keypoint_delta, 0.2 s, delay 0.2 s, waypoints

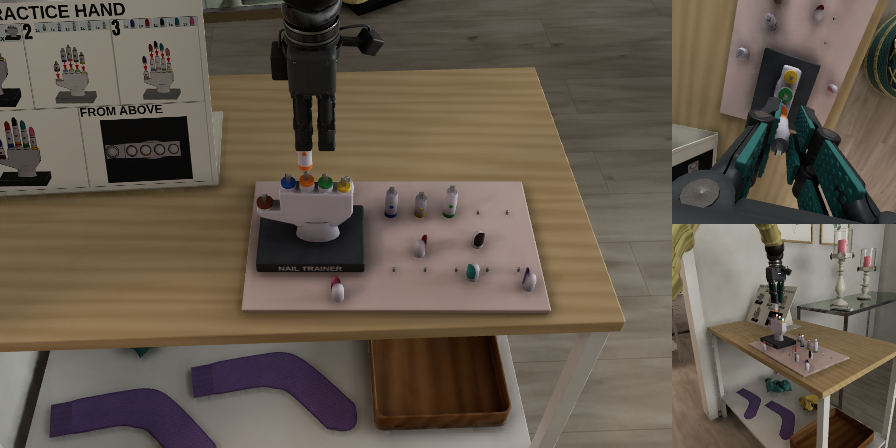R -31 633 730, 0 100 1, -1 1 -100, 17. Camera 869, 0 74 67, 100 1 0

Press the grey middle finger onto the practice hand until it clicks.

R501509502499499484499499517
